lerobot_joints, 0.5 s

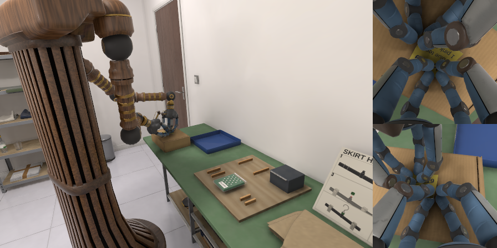R joints -71 7 22 85 -51 -70 -154, 620 99 115, 77 -20 -61, -59 -58 -56, 9, tips 0 -14 178, 15 2 179, 2 14 178, -16 1 178. L joints 26 45 -72 65 52 -93 0, 686 131 101, -22 -4 -98, -81 57 16, 11, tips 0 16 179, 16 0 179, 1 -15 178, -15 1 178. Torso joints 539. Base. Camera -478 -1098 710, 71 63 -32, 64 -76 -8
{"right_j1.pos": -70.7, "right_j2.pos": 7.2, "right_j3.pos": 22.4, "right_j4.pos": 85.2, "right_j5.pos": -51.4, "right_j6.pos": -69.8, "right_j7.pos": -154.0, "right_grip.pos": 4, "right_thumb_x.pos": 0.0, "right_thumb_y.pos": -14.4, "right_thumb_z.pos": 178.1, "right_index_x.pos": 14.8, "right_index_y.pos": 1.6, "right_index_z.pos": 178.8, "right_middle_x.pos": 1.6, "right_middle_y.pos": 13.9, "right_middle_z.pos": 178.5, "right_ring_x.pos": -15.8, "right_ring_y.pos": 0.6, "right_ring_z.pos": 177.9, "left_j1.pos": 26.0, "left_j2.pos": 45.2, "left_j3.pos": -72.2, "left_j4.pos": 65.2, "left_j5.pos": 51.6, "left_j6.pos": -93.3, "left_j7.pos": -0.2, "left_grip.pos": 6, "left_thumb_x.pos": 0.0, "left_thumb_y.pos": 16.2, "left_thumb_z.pos": 179.1, "left_index_x.pos": 16.1, "left_index_y.pos": 0.4, "left_index_z.pos": 178.8, "left_middle_x.pos": 0.6, "left_middle_y.pos": -14.7, "left_middle_z.pos": 178.2, "left_ring_x.pos": -15.1, "left_ring_y.pos": 0.9, "left_ring_z.pos": 178.2, "t1.pos": 539.0, "forward.pos": 0.0, "left.pos": 0.0, "turn_left.pos": 0.0}

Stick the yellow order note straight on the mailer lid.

{"right_j1.pos": -70.8, "right_j2.pos": 6.9, "right_j3.pos": 22.3, "right_j4.pos": 85.5, "right_j5.pos": -51.2, "right_j6.pos": -70.0, "right_j7.pos": -153.9, "right_grip.pos": 4, "right_thumb_x.pos": 0.0, "right_thumb_y.pos": -13.7, "right_thumb_z.pos": 177.9, "right_index_x.pos": 13.9, "right_index_y.pos": 2.2, "right_index_z.pos": 178.4, "right_middle_x.pos": 1.5, "right_middle_y.pos": 13.6, "right_middle_z.pos": 177.7, "right_ring_x.pos": -15.6, "right_ring_y.pos": 0.6, "right_ring_z.pos": 177.8, "left_j1.pos": 25.7, "left_j2.pos": 44.9, "left_j3.pos": -72.3, "left_j4.pos": 64.4, "left_j5.pos": 51.3, "left_j6.pos": -92.6, "left_j7.pos": -0.6, "left_grip.pos": 7, "left_thumb_x.pos": 0.0, "left_thumb_y.pos": 16.8, "left_thumb_z.pos": 179.5, "left_index_x.pos": 16.5, "left_index_y.pos": 0.4, "left_index_z.pos": 179.0, "left_middle_x.pos": -0.7, "left_middle_y.pos": -17.8, "left_middle_z.pos": 179.6, "left_ring_x.pos": -17.2, "left_ring_y.pos": -1.3, "left_ring_z.pos": 179.5, "t1.pos": 538.5, "forward.pos": -0.2, "left.pos": 0.0, "turn_left.pos": 0.0}
